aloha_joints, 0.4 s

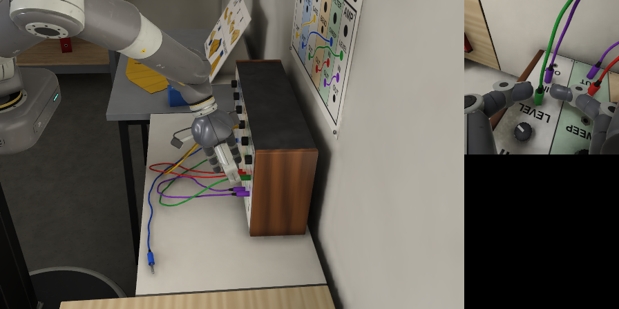R joints 48 58 63 123 -125 71 -40, 606 -45 143, 39 -28 -88, -11 93 -34, 21, tips 0 -23 157, 30 114 166, 0 21 159, -30 116 164. Torso joints 841. Camera 563 -949 835, 3 82 -57, 100 -2 3
[0.846, 1.007, 1.102, 2.152, -2.188, 1.234, -0.698, 0.14, 0.000, -0.023, 0.157, 0.030, 0.114, 0.166, 0.000, 0.021, 0.159, -0.030, 0.116, 0.164, 0.841]

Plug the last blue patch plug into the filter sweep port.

[0.912, 0.943, 1.189, 2.232, -2.138, 1.262, -0.703, 0.28, 0.000, -0.034, 0.160, 0.030, 0.123, 0.158, 0.000, 0.033, 0.160, -0.030, 0.124, 0.157, 0.841]
